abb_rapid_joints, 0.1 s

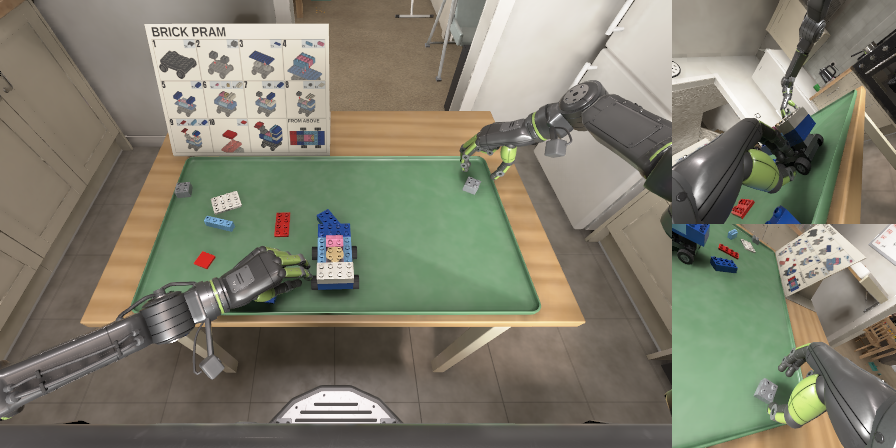R joints 77 41 -93 41 129 -60 -74, 614 -334 69, 0 0 -100, 51 86 0, 48, tips 15 16 124, 24 78 125, 6 78 125, -10 40 66, -21 39 59. L joints 9 56 -55 117 4 8 34, 350 67 50, 36 -59 -72, -37 62 -70, 12, tips 15 -33 125, 24 -60 125, 6 -60 125, -10 -40 66, -21 -39 59. Torso joints 458. Base. Head 0 55. Camera 95 0 596, 57 0 -82, 0 -100 0
T_ROB_R: MoveAbsJ [77.3,40.7,-93.3,40.6,129.4,-59.8,-74.2], vmax, fine, tool0;
T_ROB_R: g_MoveTo 47.6;
T_ROB_R: Set_thumb [15.0,15.5,124.4];
T_ROB_R: Set_index [23.7,78.2,125.5];
T_ROB_R: Set_middle [6.2,78.0,125.1];
T_ROB_R: Set_ring [-9.7,40.4,66.0];
T_ROB_R: Set_little [-21.3,38.9,59.4];
T_ROB_L: MoveAbsJ [8.7,56.4,-54.5,117.5,3.8,7.9,33.6], vmax, fine, tool0;
T_ROB_L: g_MoveTo 12.3;
T_ROB_L: Set_thumb [15.4,-33.0,124.7];
T_ROB_L: Set_index [23.5,-60.1,125.4];
T_ROB_L: Set_middle [6.1,-60.4,125.3];
T_ROB_L: Set_ring [-9.8,-40.1,65.7];
T_ROB_L: Set_little [-21.4,-39.2,59.5];
Set_torso [457.9];
Set_base [0.0,0.0,0.0];
Set_head [0.0,55.1];

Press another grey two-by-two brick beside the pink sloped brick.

T_ROB_R: g_MoveTo 47.8;
T_ROB_R: Set_thumb [15.1,15.1,124.4];
T_ROB_R: Set_index [23.7,78.6,125.5];
T_ROB_R: Set_middle [6.2,77.2,125.2];
T_ROB_R: Set_ring [-9.8,40.1,65.9];
T_ROB_R: Set_little [-20.7,38.9,59.5];
T_ROB_L: g_MoveTo 12.1;
T_ROB_L: Set_thumb [15.4,-32.9,124.7];
T_ROB_L: Set_index [23.4,-59.9,125.2];
T_ROB_L: Set_middle [6.1,-60.4,125.9];
T_ROB_L: Set_little [-21.0,-39.3,59.3];
Set_base [0.0,0.1,0.0];
Set_head [0.1,55.0];
